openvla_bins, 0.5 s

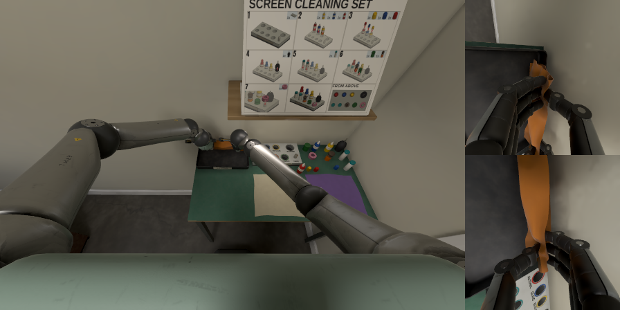R 29 -67 918, 0 1 100, 1 -100 1, 0, tips 0 -7 143, 23 7 145, 0 10 146, -23 8 145. L -133 -70 918, 1 1 100, 1 -100 1, 0, tips 0 9 144, 23 -3 145, 0 -8 147, -23 -3 146. Base. Head 0 54. Camera 787, 0 -58 -81

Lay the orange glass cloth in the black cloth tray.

128 149 133 120 127 129 1 128 128 128 128 128 128 128 128 128 128 128 128 128 149 134 120 127 129 0 128 128 128 128 128 128 128 128 128 128 128 128 128 128 128 128 128
